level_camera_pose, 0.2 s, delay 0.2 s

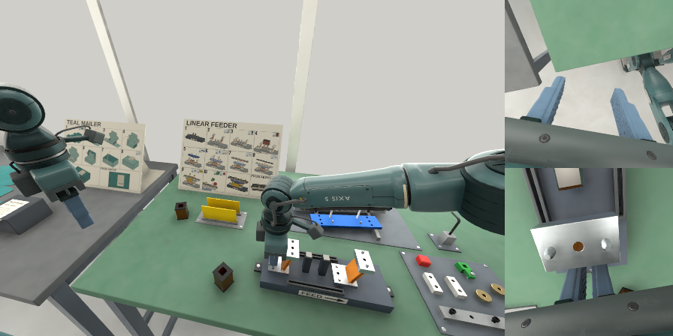R 55 456 305, 0 100 -1, -11 -1 -99, 8. L -346 277 283, 0 100 1, 80 0 -60, 58. Base. Head 11 31. Camera 512, 0 52 86, 100 0 0
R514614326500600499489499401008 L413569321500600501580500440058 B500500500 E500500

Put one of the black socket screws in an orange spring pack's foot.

R514614326500600499487499401023
